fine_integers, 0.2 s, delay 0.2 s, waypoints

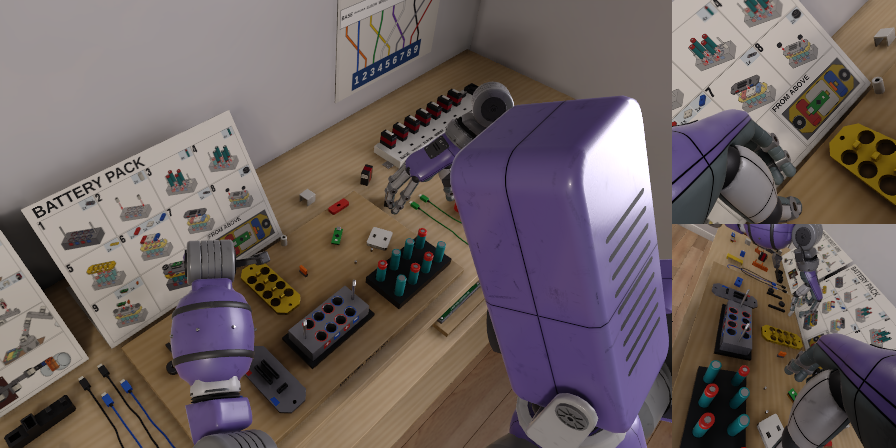R 486 -302 185, 0 0 -100, 47 88 0, 96, tips 15 -12 123, 21 106 124, 4 106 125, -13 107 122. L 671 66 79, 0 0 -100, -95 31 0, 21, tips 15 -29 124, 23 -65 126, 6 -65 125, -10 -40 66. Base. Camera 108 333 889, 47 -49 -73, -70 -71 3
48591,-30223,18540,7664,30465,42,9600,1504,-1211,12304,2108,10573,12421,397,10640,12529,-1253,10681,12159,67110,6648,7872,18451,-25393,52,2123,1500,-2884,12411,2338,-6502,12566,640,-6512,12506,-1013,-4014,6624,0,0,0

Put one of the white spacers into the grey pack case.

48582,-30223,18530,7644,30428,43,9600,1492,-1200,12307,2112,10562,12425,393,10631,12533,-1256,10666,12164,68079,10189,8472,21627,-22814,-23,2172,1502,-2839,12414,2361,-6466,12567,638,-6530,12505,-1017,-4027,6598,-68,-37,-6
